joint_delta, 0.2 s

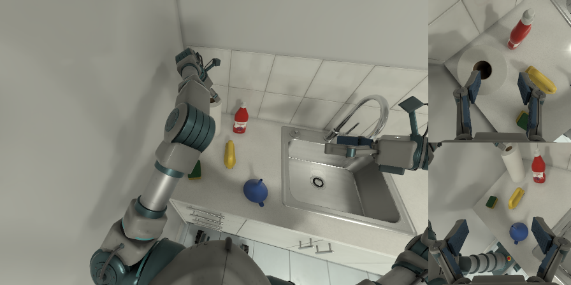R joints 78 55 -18 114 -66 89 28, 400 -203 423, 34 78 -52, 72 -57 -39, 96. L joints 133 -19 136 64 70 72 -70, 678 199 290, 40 -29 -87, -61 -79 -2, 60. Torso joints 370. Base. Camera 80 18 756, 58 17 -80, 28 -96 0

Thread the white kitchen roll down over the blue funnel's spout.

R500500501501501500500500 L465501502479515473530500 B500500500
